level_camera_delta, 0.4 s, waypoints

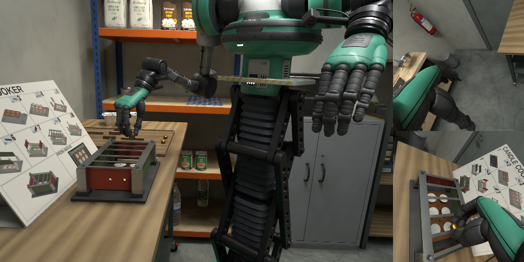R -188 205 787, -1 100 0, -61 -1 -79, 10, tips 15 34 124, 25 59 125, 6 58 126, -10 43 56, -22 42 51. L 220 78 418, 1 100 0, 66 0 75, 96, tips 15 12 123, 21 -106 124, 4 -106 125, -13 -107 122, -28 -104 102. Base. Camera 1191, 1 24 97, 100 -3 0

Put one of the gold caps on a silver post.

R529499403499490499490t502518494i497489496m500493497r499499500l501499500 L500500500500500500500 B500500500
